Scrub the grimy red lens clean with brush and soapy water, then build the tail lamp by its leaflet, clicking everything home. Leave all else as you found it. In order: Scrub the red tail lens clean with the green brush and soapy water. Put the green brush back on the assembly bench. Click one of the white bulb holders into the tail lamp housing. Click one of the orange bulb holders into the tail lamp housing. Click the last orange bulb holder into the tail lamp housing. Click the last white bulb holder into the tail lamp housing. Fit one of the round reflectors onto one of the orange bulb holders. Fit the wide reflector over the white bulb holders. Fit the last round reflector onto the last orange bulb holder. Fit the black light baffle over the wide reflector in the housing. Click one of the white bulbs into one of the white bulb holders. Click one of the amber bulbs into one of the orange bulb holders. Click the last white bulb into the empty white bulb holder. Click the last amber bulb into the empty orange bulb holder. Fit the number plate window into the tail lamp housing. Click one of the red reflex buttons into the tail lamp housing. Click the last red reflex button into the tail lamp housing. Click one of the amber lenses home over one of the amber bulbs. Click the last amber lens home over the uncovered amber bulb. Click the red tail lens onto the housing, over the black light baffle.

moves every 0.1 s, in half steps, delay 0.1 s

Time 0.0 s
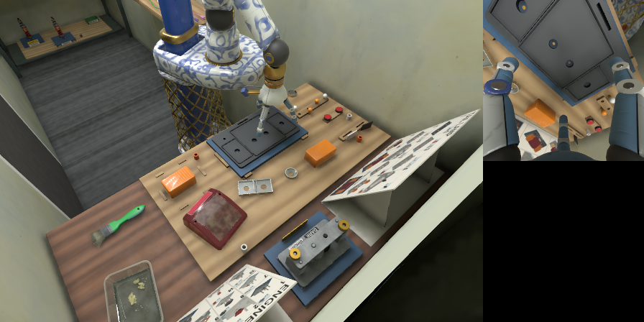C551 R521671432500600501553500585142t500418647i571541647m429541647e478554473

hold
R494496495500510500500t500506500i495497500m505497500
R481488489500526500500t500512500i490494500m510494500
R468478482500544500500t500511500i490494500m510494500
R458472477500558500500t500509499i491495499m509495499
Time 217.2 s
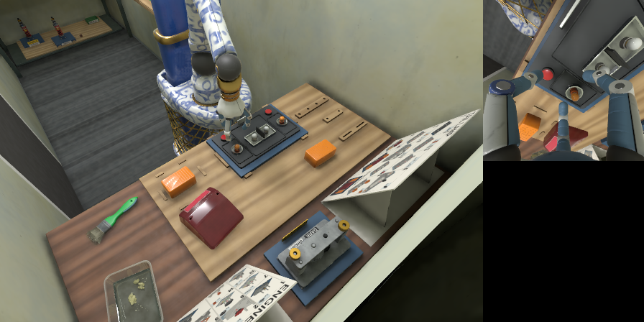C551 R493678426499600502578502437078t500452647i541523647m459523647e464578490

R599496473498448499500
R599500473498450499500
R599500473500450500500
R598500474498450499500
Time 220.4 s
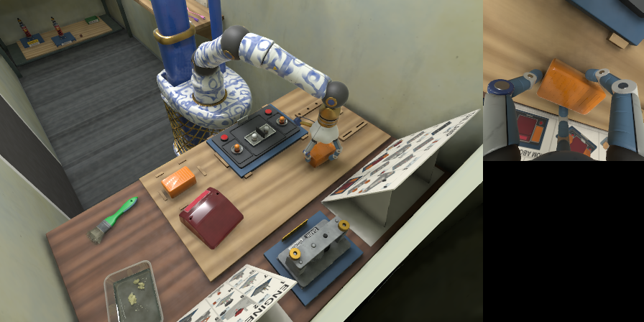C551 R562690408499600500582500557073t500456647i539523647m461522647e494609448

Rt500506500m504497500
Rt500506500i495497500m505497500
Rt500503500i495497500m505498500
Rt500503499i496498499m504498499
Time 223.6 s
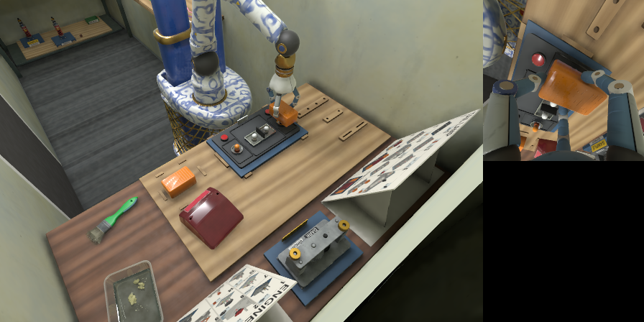C551 R531678452499600501562501421062t500463646i534520646m466520646e472578492

R500534500
R499526502
hold
R500504500
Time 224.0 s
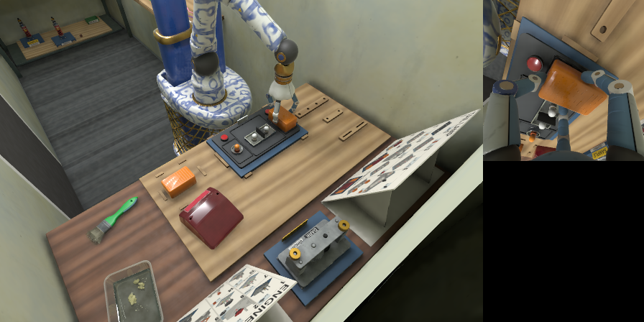C551 R531684452499600501562501421062t500463646i534520646m466520646e474579489

hold
hold
Rt500510498i486493497m513493497
Rt500503499i495498499m505498499
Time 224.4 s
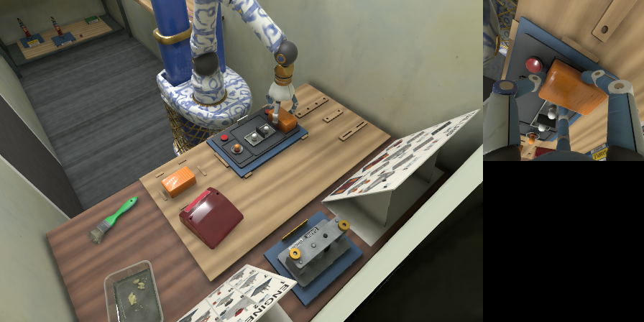C551 R531684452499600500562501421062t500463646i534520646m466520646e474579489

Rt500499500i501500500m499500500
Rt500499500i501500500m499501500
Rt500498500i501501500m499501500
Rt500498500i501501500m498501500
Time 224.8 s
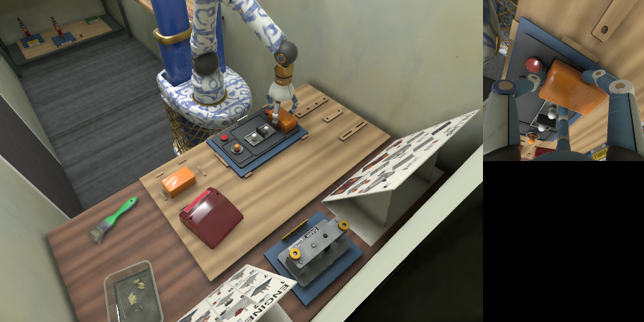C551 R531684452499600500562501421066t500461646i536520647m464521647e474579489

Rt500493500i504503500m495503500
Ri505503500
Ri503502500m497502500
hold
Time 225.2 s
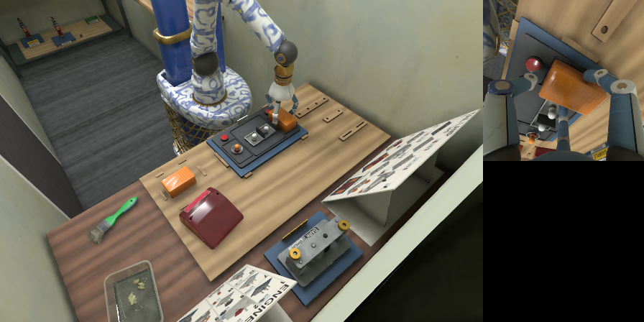C551 R531684452499600500562501421076t500455646i540523647m460523647e474579489

R500496500
R500476500
R500460500
R499468502
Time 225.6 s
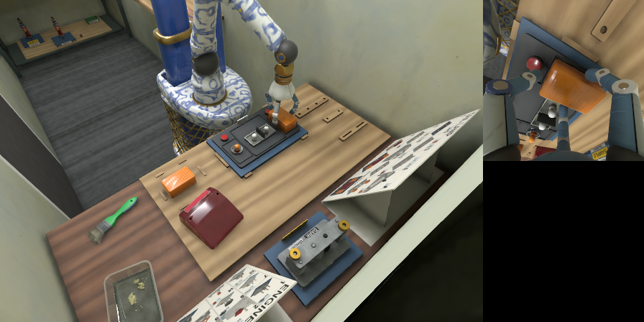C551 R531680452499600500562501421077t500454646i540523647m459523647e472578492

R500488500
hold
R500500500
Rt500503500i498499500m502499500
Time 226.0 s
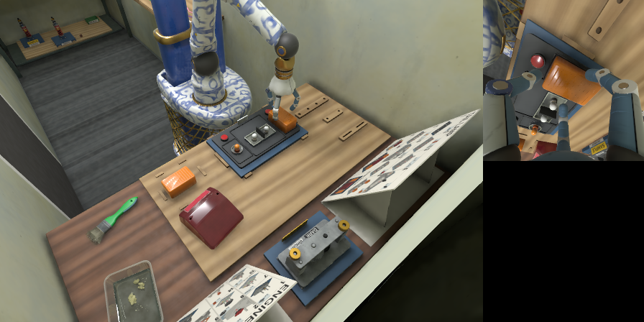C551 R531678452499600500562501421077t500454646i540523647m459523647e472578492

Rt500508500i493496500m507496500
Rt500512500i490494500m510494500
Rt500512500i490494500m510494500
Rt500512500i489494500m510494500
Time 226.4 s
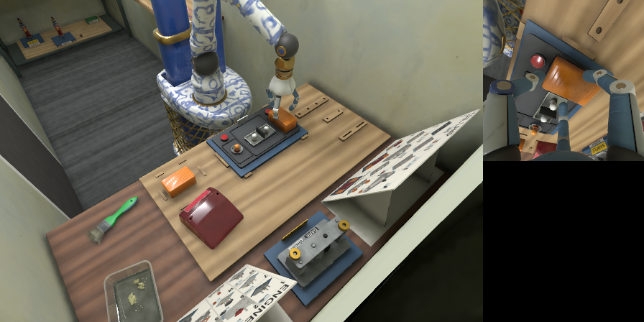C551 R531678452499600500562501421057t500465646i532518647m468519647e472578492

Rt500512500i489494500m511494500
Rt500512500i489494500m510494500
Rt500512500i489494500m511494500
Rt500512500i489494500m511494500
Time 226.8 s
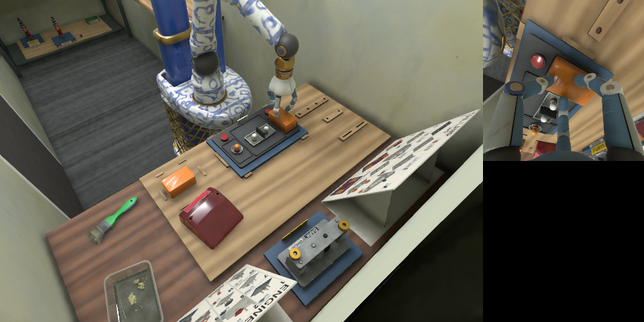C551 R531678452499600500562501421032t500478646i521512647m478513647e472578492

Rt500505500i490494500m511494500
Rt500505500i495497500m505497500
Rt500501500i498498499m503498499
Rt500508497i492495495m508495495
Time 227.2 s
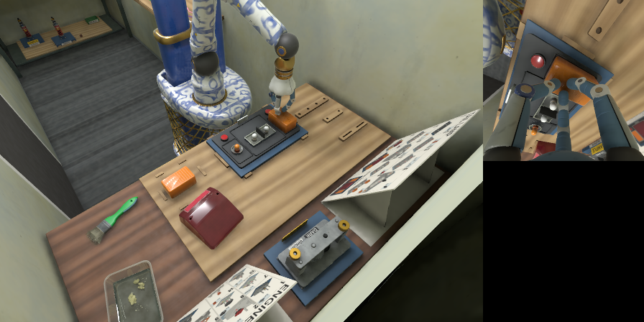C551 R531678452499600500562501421011t500487647i512507647m488507647e472578492

Rt500502500i498499500m502499500
Rt500505498i493496497m507496497
Rt500509495i487493492m512493492
R501500498t500498501i502501501m498501501
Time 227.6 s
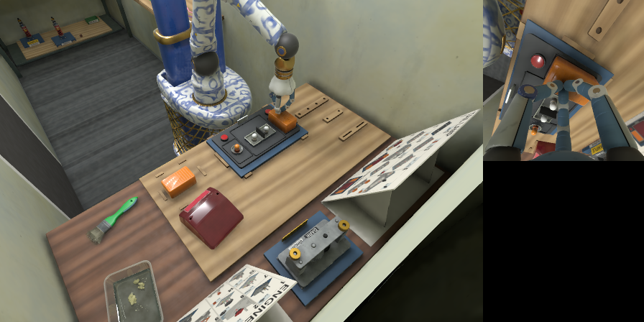C551 R531678452499600500562501421000t500492645i506503644m494503644e472578492

R509502487t500497502
R515506476
R514510478
R507514490
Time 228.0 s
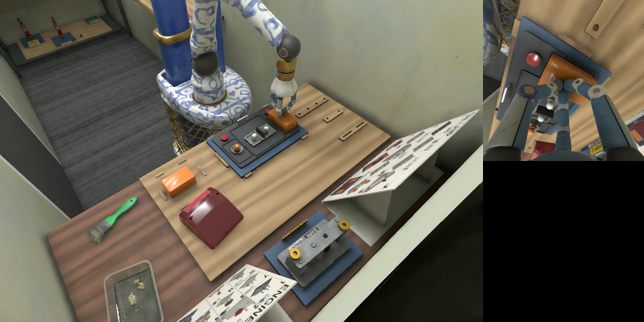C551 R534679449499600501562501421006t500489647i509505646m490505646e474579488

R505520496
R504528498
R502536497
R504542498t500502499i497499499m503499499
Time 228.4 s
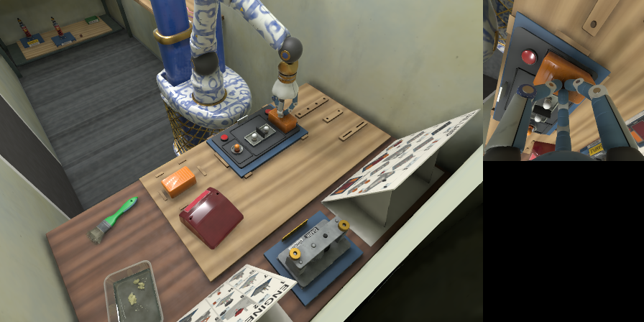C551 R534679449499600501562501422006t500489646i509505646m490505646e475579487

R505544496t500506497i492495496m508496496
R505502496t500512494i485492491m515492491
R505500496500500500500t500516493i482489488m518490488
Rt500513494i484491489
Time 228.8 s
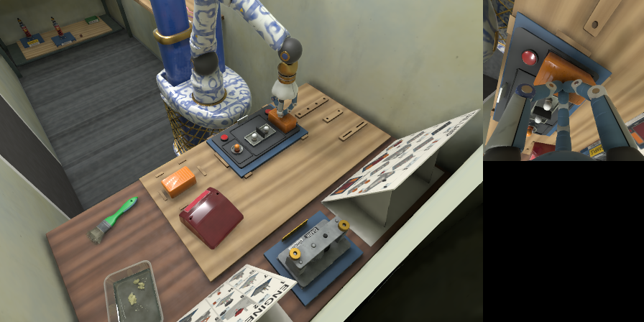C551 R535680448499600501562502422000t500493644i505503644m494503644e475580487

R497500500
hold
hold
R498486499t500502497i493495494m507496494
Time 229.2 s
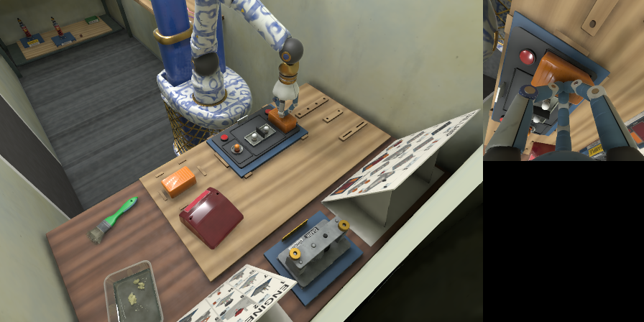C551 R534680448499600501562501422000t500494644i505503644m494503644e475580487

R497468500500504500500t500479503i515508502m485508502
R490466500500524500500t500466503i534519503m466519503
R481478496500550500500t500463503i537521504m464521504
R471490492500568500500t500474500i527516501
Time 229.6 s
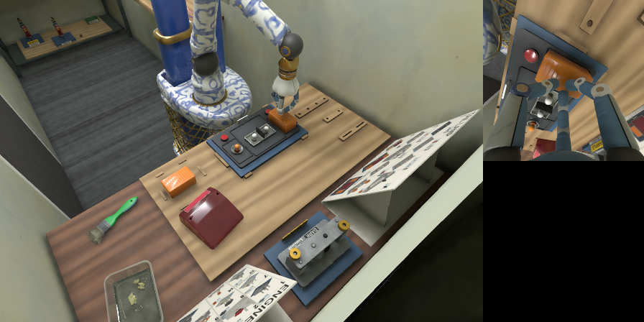C551 R532674448499600501547501412056t500463647i531517647m469517647e473578491

R467496494500576500500
R466498495500580500500t500496499i504503499m496503499
R466498495499580502500t500499500
R467498494499578502500
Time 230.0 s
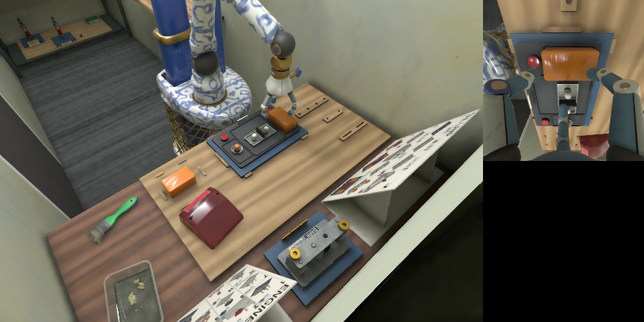C551 R525674447499600501492501400082t500451646i543525646m458524646e470577495

R467500494500580500500
R467502494500578500500
R467502494499576502500
R472504494499564502500
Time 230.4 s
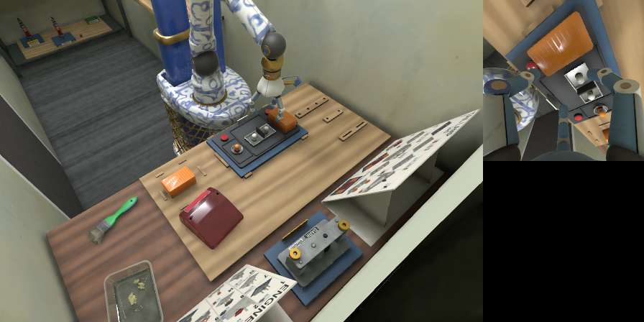C551 R519674445500600501444501417083t500451647i543525646m457525646e468577498

R478504496500548500500
R488504499500526500500
R496502499500510500500
hold
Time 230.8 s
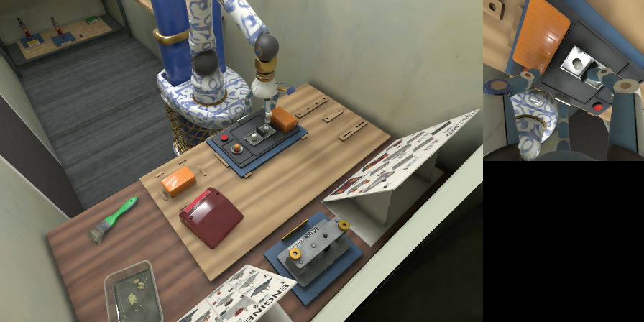C551 R515675445500600501422500437083t500451647i543525646m457525646e467577499

hold
hold
B500497500
B500490500
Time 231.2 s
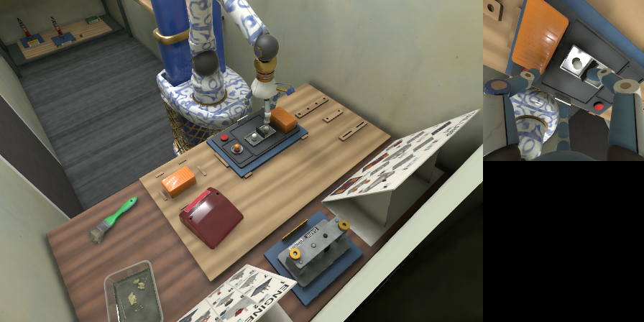C551 R515675445500600501422500437083t500451647i543525646m457525646e467577499

B501481500
B501472500
B501464500
B501457500
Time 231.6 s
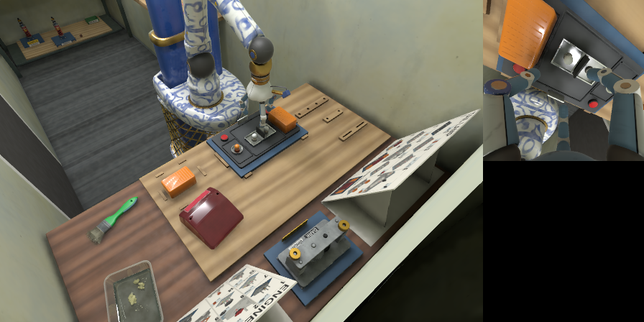C551 R507675438499600501422500437083t500451647i543525646m457525646e458577492

B502451500
B502447500
R500500500 B502443500
B502440500
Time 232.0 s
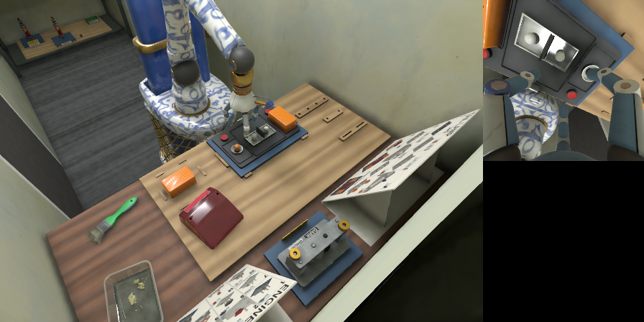C551 R490675423500600501422500437083t500451647i543525646m457525646e441577477

B502438500
B502437500
B502438500
B502441500
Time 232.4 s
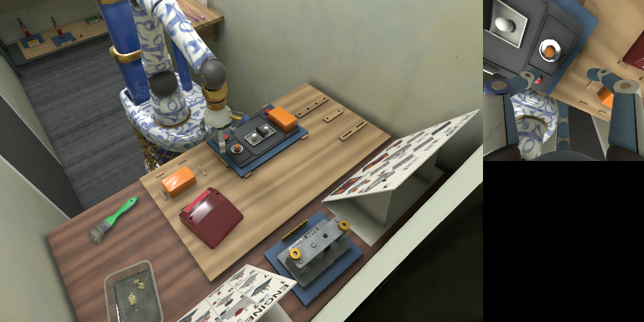C551 R470675406500600501422500437083t500451647i543525646m457525646e421577460

B502446500
B502450500
B501456500
B501463500
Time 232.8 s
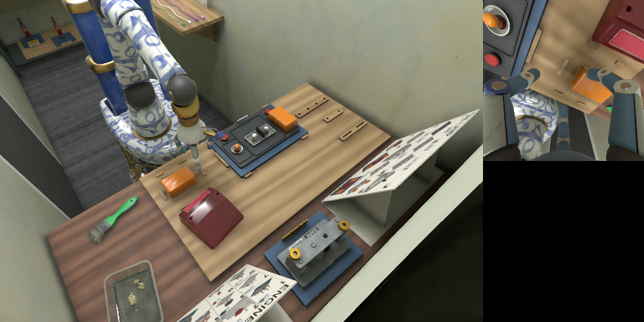C551 R453675392500600501422500437083t500451647i543525646m457525646e405577446

B501471500
B501478500
B500487500
hold
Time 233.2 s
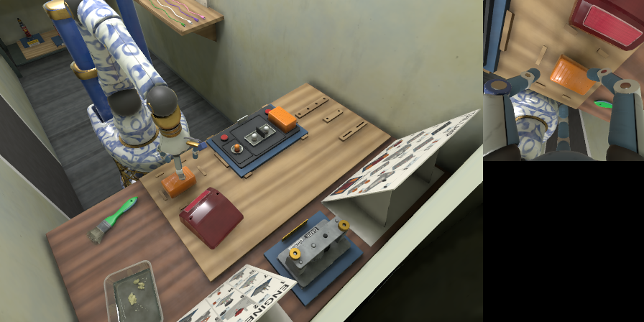C551 R446675386500600501422500437083t500451647i543525646m457525646e397577440

hold
hold
hold
hold
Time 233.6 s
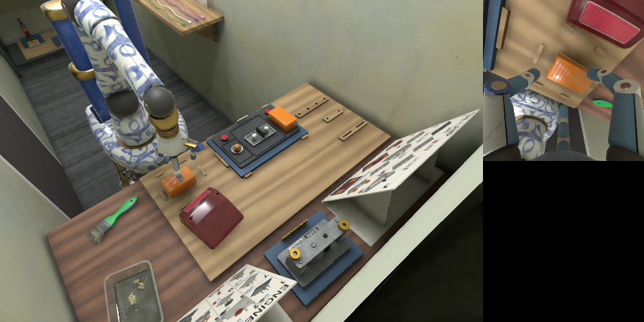C551 R446675386500600501422500437083t500451647i543525646m457525646e397577440

R498522499
R497544498
R495554496500498500500
R495554496
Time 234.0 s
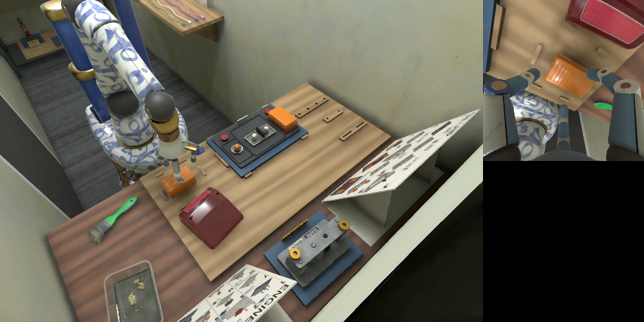C551 R445682386499600501423500437083t500451647i543525646m457525646e399577437

R497548498
R500540500
R500522500
hold
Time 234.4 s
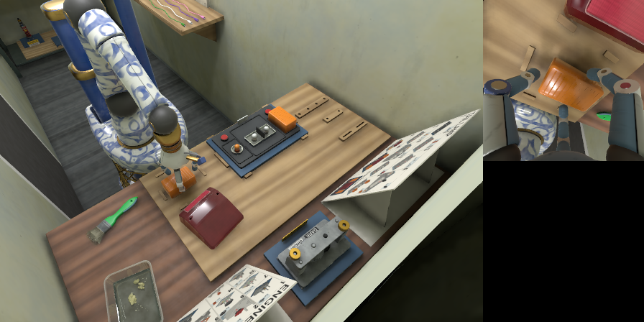C551 R445690386499600501423500436083t500451647i543525646m457525646e401578432

hold
hold
hold
Rt500503500i497499500m502499500
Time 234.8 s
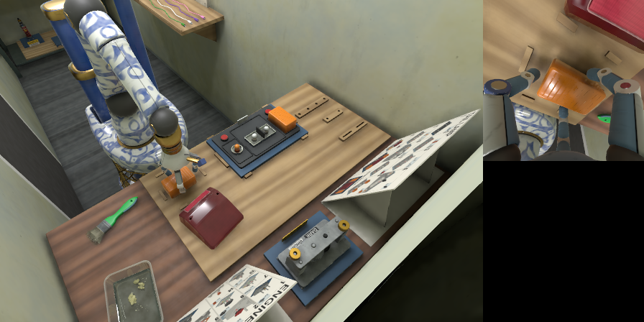C551 R445690386500600501423500436083t500451647i543525646m457525646e401578432

Rt500505500i496498500m504497500
Rt500505500i496497500m504497500
Rt500505500i496497500m504498500
Rt500505500i496497500m504498500
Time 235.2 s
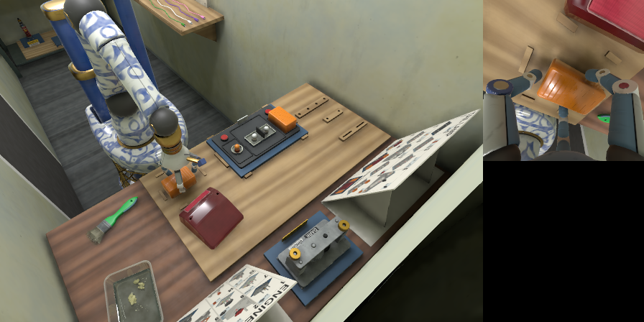C551 R445690386500600501423500436074t500455647i539523646m461522646e401578432

Rt500505500i496498500m504498500
Rt500505500i496498500m504498500
Rt500505500i496498500m504498500
Rt500502500
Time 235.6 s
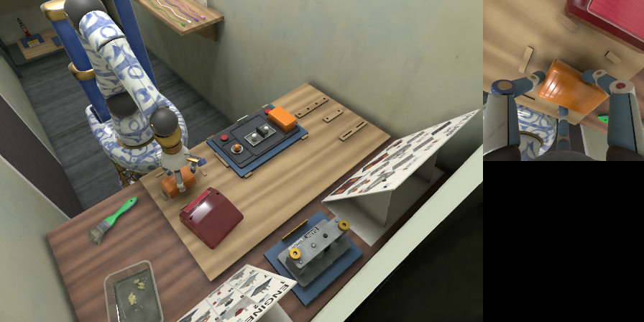C551 R445690386500600501423500436066t500460647i536521647m464521646e401578432

Rt500507498i490494498m509494498
Rt500512497i484491496m516491496
Rt500514496i483490495m517490495
R500496500
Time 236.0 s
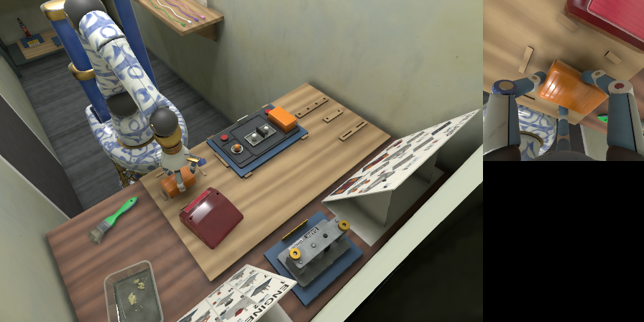C551 R445690386500600501423500436063t500462646i534520647m465520646e401578432

R502474501500498500500m517491495
R506450505500494500500t500512497
R523434516500478500500
R539428528500460500500
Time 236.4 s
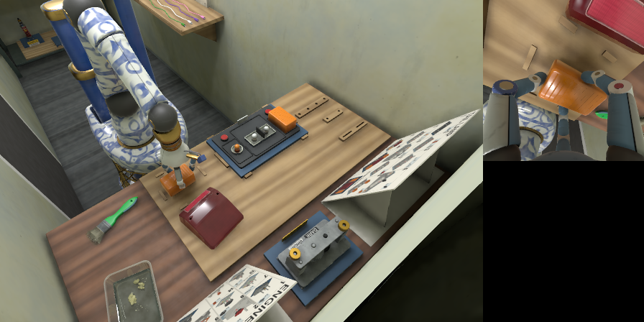C551 R446683386500600500425500434062t500462646i534520646m466520646e399577437

R552440540500446500500
R560462546502438501500
R566480548502434501500
R568490549503432500500
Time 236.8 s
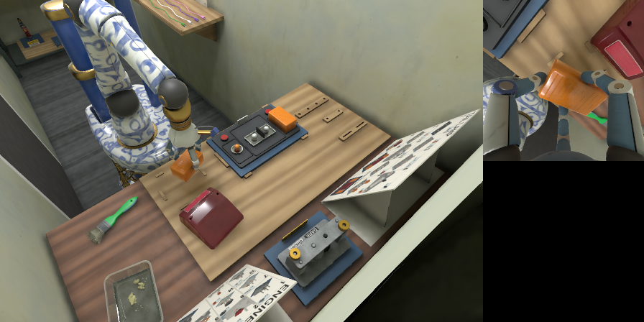C551 R457673395499600500458500409062t500462646i534520646m466520646e400577440

R568494549501432498500
R566498548501432498500
R567502551501432498500
R567502551500432500500
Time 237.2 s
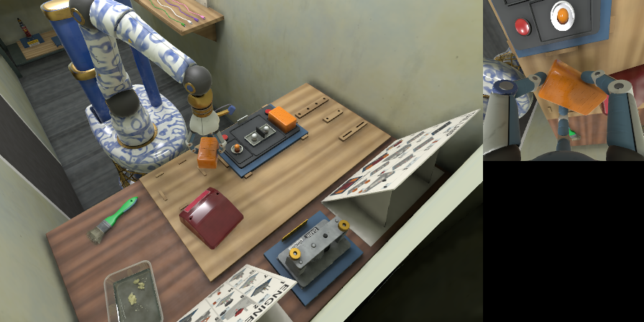C551 R473672407499600501513501401062t500462646i534520646m466520646e405578436

R565504550500432500500
R560508543501438498500
R547512534501452498500
R533514526501466498500
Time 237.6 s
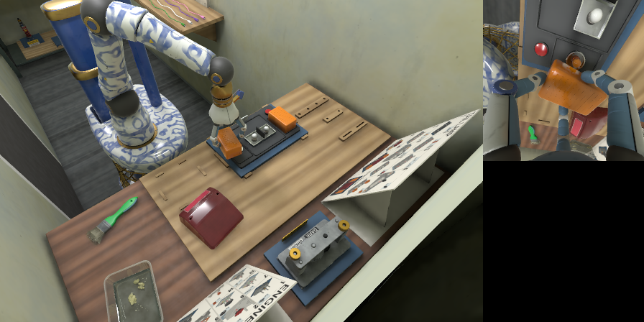C551 R485673415499600500552501414062t500462646i534520646m466520646e413581432

R517510515501482498500
Ri483491495
hold
hold
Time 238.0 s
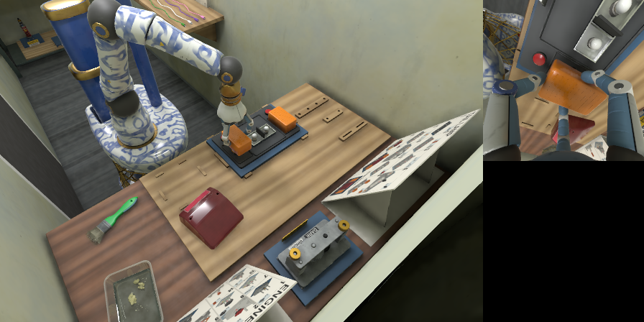C551 R488675418499600501561501421062t500462646i534520646m466520646e414581431

R501510498498500499500
R501522498
R498530499500500497500
R498534499
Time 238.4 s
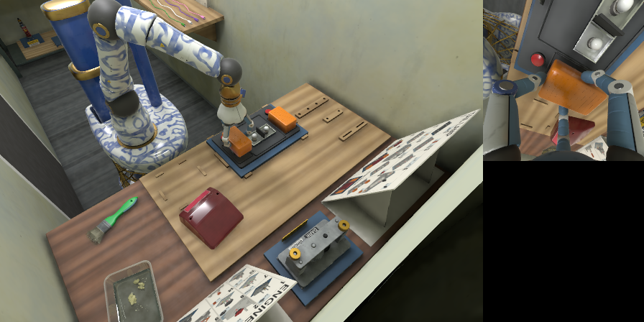C551 R488678418500600500561500421062t500462646i534520646m466520646e415582430

R498530499
R500522500
R499512502
R499504502
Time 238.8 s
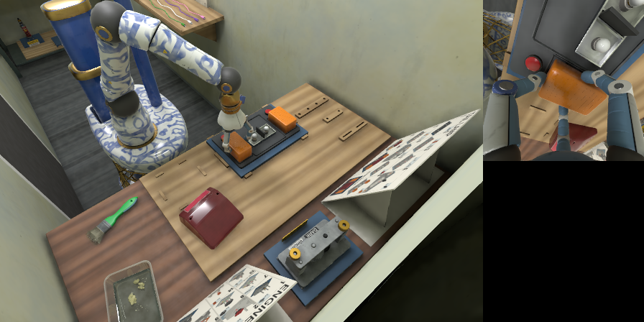C551 R488684418501600500561500421062t500462646i534520646m466520646e417582429

hold
hold
Rt500506499i491496498m509495498
Rt500501500i499500500m501500500
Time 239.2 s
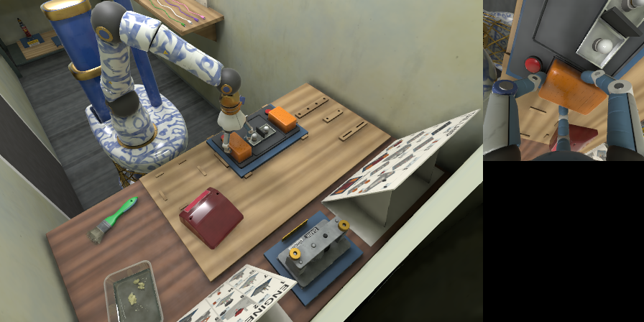C551 R488684418501600500561500421062t500462646i535520646m466520646e417582429

Rt500499500i501500500m499500500
Rt500498500i501501500m499501500
Rt500498500i501501500m498501500
Rt500497500i502501500m498501500
